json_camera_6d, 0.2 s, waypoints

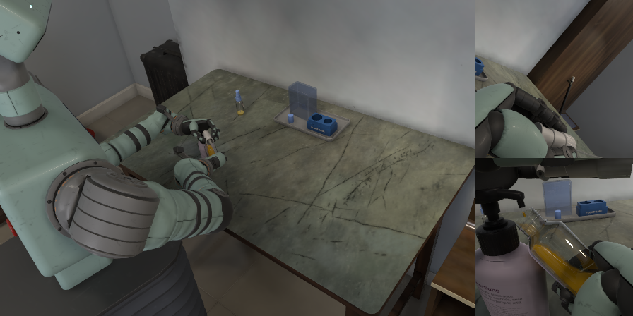R -77 8 1325, -18 5 98, 92 -36 18, 0, tips -6 14 97, 17 29 65, 5 24 60. L -84 -59 1215, 35 58 -73, -93 33 -18, 14, tips 13 -25 104, 18 -51 105, 3 -53 106. Base. Camera 887, -14 -76 -64
{"right": {"position": [-0.077, 0.008, 1.325], "rotation": [-0.362, -0.932, -0.015, 0.915, -0.359, 0.183], "gripper": 0.000, "thumb": [-0.006, 0.014, 0.097], "index": [0.017, 0.029, 0.065], "middle": [0.005, 0.024, 0.060]}, "left": {"position": [-0.084, -0.059, 1.215], "rotation": [-0.134, -0.744, -0.654, -0.926, 0.329, -0.184], "gripper": 0.014, "thumb": [0.013, -0.025, 0.104], "index": [0.018, -0.051, 0.105], "middle": [0.003, -0.053, 0.106]}, "base": [0.000, 0.000, 0.000]}

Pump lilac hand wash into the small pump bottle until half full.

{"right": {"position": [-0.076, 0.008, 1.325], "rotation": [-0.367, -0.930, -0.018, 0.914, -0.365, 0.177], "gripper": 0.002, "thumb": [-0.006, 0.014, 0.098], "index": [0.016, 0.030, 0.059], "middle": [0.005, 0.027, 0.054]}, "left": {"position": [-0.083, -0.050, 1.222], "rotation": [-0.134, -0.755, -0.642, -0.928, 0.322, -0.186], "gripper": 0.000, "thumb": [0.013, -0.041, 0.099], "index": [0.017, -0.044, 0.102], "middle": [0.004, -0.045, 0.103]}, "base": [-0.001, 0.000, 0.001]}
